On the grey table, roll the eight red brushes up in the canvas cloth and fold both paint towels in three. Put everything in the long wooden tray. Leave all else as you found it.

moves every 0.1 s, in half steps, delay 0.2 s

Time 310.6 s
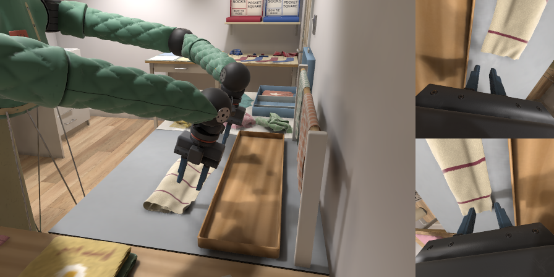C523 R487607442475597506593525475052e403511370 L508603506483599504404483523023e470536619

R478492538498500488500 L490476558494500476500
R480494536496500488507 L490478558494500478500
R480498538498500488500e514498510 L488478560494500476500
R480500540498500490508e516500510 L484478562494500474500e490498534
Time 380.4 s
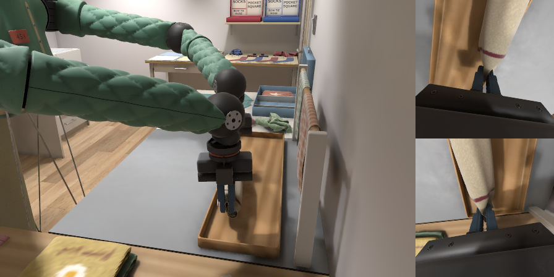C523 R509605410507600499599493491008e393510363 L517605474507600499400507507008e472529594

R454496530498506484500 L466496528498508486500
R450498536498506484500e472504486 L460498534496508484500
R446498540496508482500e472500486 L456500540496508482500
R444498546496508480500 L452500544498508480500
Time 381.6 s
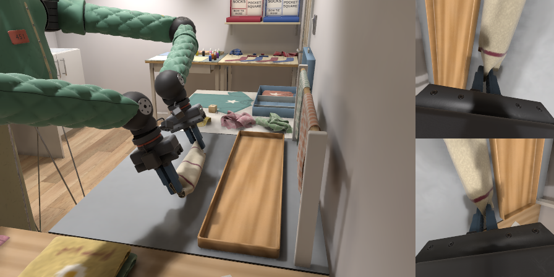C523 R479607431544589490587455481007e370515353 L493606494545589490413546518008e471527622

R462512526498500484500 L464512524496500484500
R470508520498500488500 L472510520498500488500
R480508514498500492500 L482506514498500492500
R490502508 L490502508
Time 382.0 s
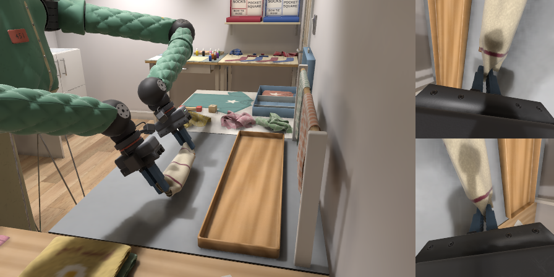C523 R472610436554583488581444482007e366518352 L486610498554583488419556518008e470530626

L494500504500500498500
hold
hold
hold
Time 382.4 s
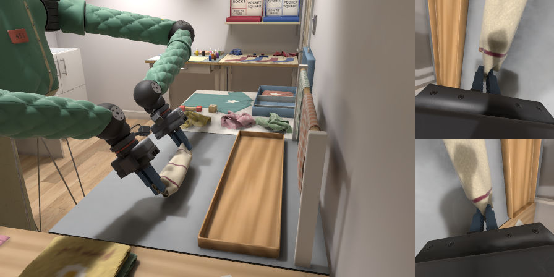C523 R471610436556582488580443482007e366519352 L485610499556582488420557518008e470531626

hold
hold
hold
R508492492 L508492494
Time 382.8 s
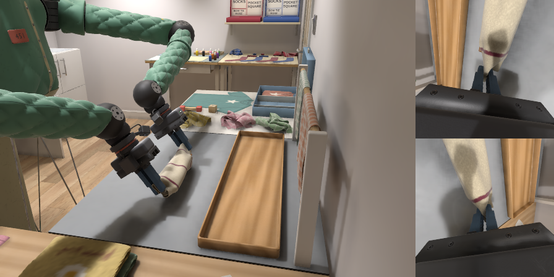C523 R471610436556582488580443482007e366519352 L484610499556582488420557518008e470531626

R518486482 L520488484
R532482470500502502500 L534482470500500502500
R542478462 L542478460500500504500e510484458
R548478458500500504500e516484504 L546478456500500504500
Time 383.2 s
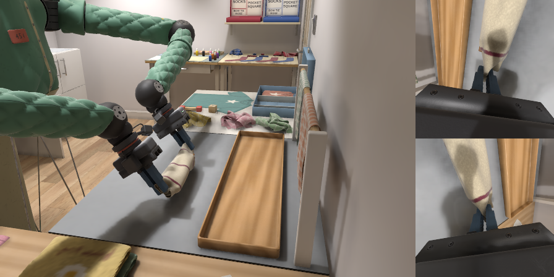C523 R476608432555583488581444482007e365518352 L490608495555583488419556518008e471530624

R548482458 L548482458
R546488462500500504500 L546488462500500502500
R542494466502500504500 L542494468500500504500
R542496468 L542496468
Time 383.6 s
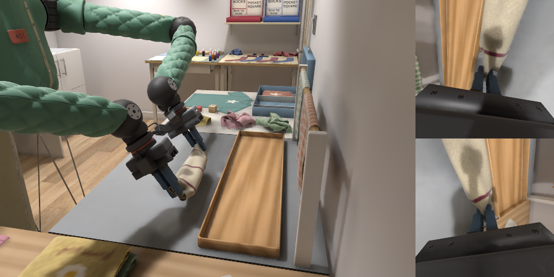C523 R485606424553584488582446482007e367515352 L499606487553584489418554518008e472526615

R542496468500500502500 L544496468500502502500
R542498470500500504500 L542498468500500502500
R542498470e538494514 L540498470500500504500
R540498474500500504500 L538500476
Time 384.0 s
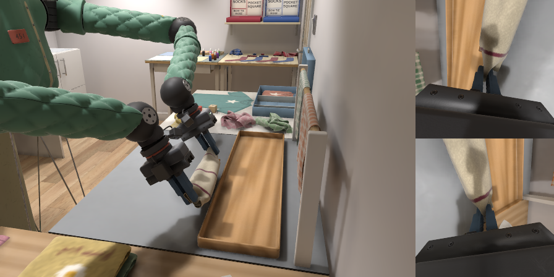C523 R494606417551585489583448481007e370514353 L508606480551585489417552518008e473527608

R536498478 L538500480500500502500
R532502484500500504500 L532502484500500504500
R528504486502500504500 L528502486500500504500
R526506490502500504500 L526506488500500504500
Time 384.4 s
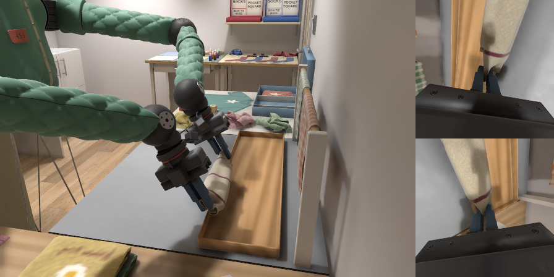C523 R503607411548587489585451481007e375513355 L517607474548587489415549519008e473527603

R522510492500500504500 L524510492502500504500
R522512494500500504500 L522512494500500504500
R522512494500500504500 L522512494500500504500
R522510494500500504500 L520512496500500504500
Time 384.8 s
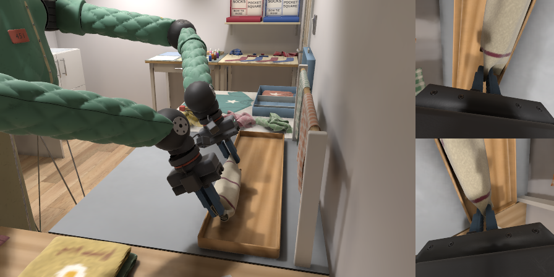C523 R507610409546588490586453481007e379514357 L522610472545589490414546519008e473529599

R520510498502500506500 L518510496502500504500
R518510498 L518510498502500504500
R516510498500500504500 L518510498500500504500
R516510498500500504500 L518510500500500504500
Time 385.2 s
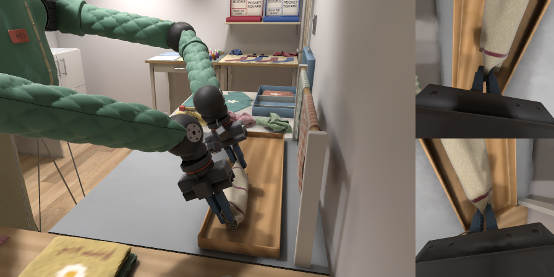C523 R512613408543590491588456480007e384515359 L526613471542590491412543520008e472530595

R516508498500500504500e538506520 L516510498500500504500
R514508498500500504500e538504520 L514510498500500504500
R514506498500500504500 L512510498
R514508500502500504500 L514508498500500502500
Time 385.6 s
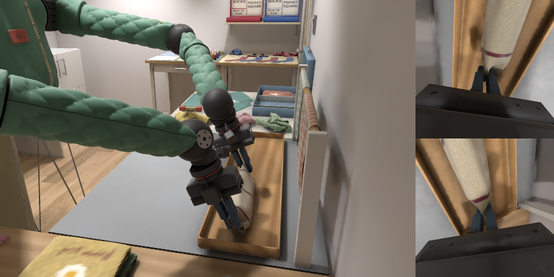C523 R516616407540591491589459480007e388515361 L530616470539592491411540520008e472532593

R512508500502500504500 L512506498502500504500
R508506500 L510504498
R506502502500500502500 L506502500
hold
